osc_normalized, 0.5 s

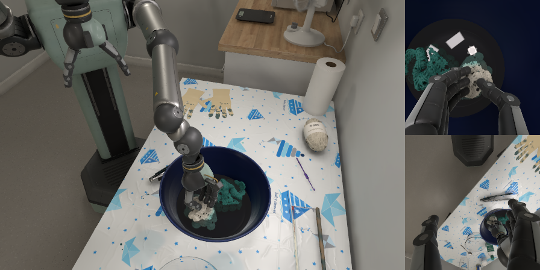R 478 -42 407, 0 0 -100, 0 100 0, 126, tips 0 -75 145, 23 74 147, 0 74 147, -23 74 147. L 779 111 70, 25 4 -97, 23 -97 2, 11, tips 0 17 145, 23 -12 147, 0 -12 147, -23 -11 147. Camera 1155 -107 805, -61 35 -71, 50 87 0

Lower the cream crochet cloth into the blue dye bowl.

[0.000, 0.000, 0.000, 0.000, 0.000, 0.000, -1.00, 0.000, 0.000, 0.000, 0.000, 0.000, 0.000, 0.000, 0.000, 0.000, 0.000, 0.000, 0.000, 0.000, 0.000, -0.098, 0.000, 0.000, 0.000, 1.00, 0.000, -0.100, -0.044, 0.000, 0.066, -0.025, 0.000, 0.065, -0.025, 0.000, 0.064, -0.025]
